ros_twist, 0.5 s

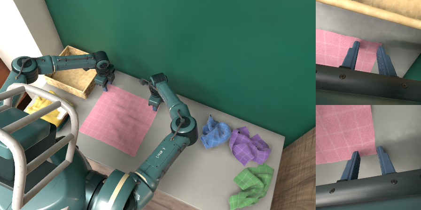R 563 -135 803, -1 -1 -100, 100 2 -1, 36. L 563 135 804, 1 0 -100, 100 0 1, 36. Base. Camera -15 -329 1911, 46 15 -88, 39 -92 5

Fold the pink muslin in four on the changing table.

right_twist: {linear: {x: 0.000, y: 0.001, z: -0.023}, angular: {x: 0.00, y: 0.00, z: 0.00}}
right_gripper: {position: 0.036}
left_twist: {linear: {x: 0.000, y: 0.000, z: -0.025}, angular: {x: 0.00, y: 0.00, z: 0.00}}
left_gripper: {position: 0.036}
cmd_vel: {linear: {x: 0.000, y: 0.000}, angular: {z: 0.000}}
